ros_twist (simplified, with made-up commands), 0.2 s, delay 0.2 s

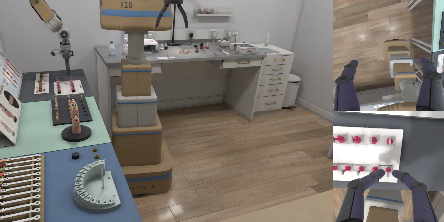R 47 -415 837, 0 0 -100, -98 -18 0, 15, tips 0 -16 146, 0 16 146. L 386 136 1187, 0 0 -100, 0 -100 0, 126, tips 0 75 146, 0 -74 147. Base. Camera 1802 -174 1412, -88 19 -43, 19 98 5

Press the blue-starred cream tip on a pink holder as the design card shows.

right_twist: {linear: {x: 0.032, y: -0.186, z: 0.010}, angular: {x: 0.00, y: 0.00, z: 0.00}}
right_gripper: {position: 0.016}
right_thumb: {thumb_x: 0.000, thumb_y: 0.000, thumb_z: 0.000}
right_index: {index_x: 0.000, index_y: 0.000, index_z: 0.000}
left_twist: {linear: {x: 0.000, y: -0.002, z: 0.000}, angular: {x: 0.00, y: 0.00, z: 0.00}}
left_gripper: {position: 0.126}
left_thumb: {thumb_x: 0.000, thumb_y: 0.000, thumb_z: 0.000}
left_index: {index_x: 0.000, index_y: 0.000, index_z: 0.000}
cmd_vel: {linear: {x: 0.000, y: 0.000}, angular: {z: 0.00}}
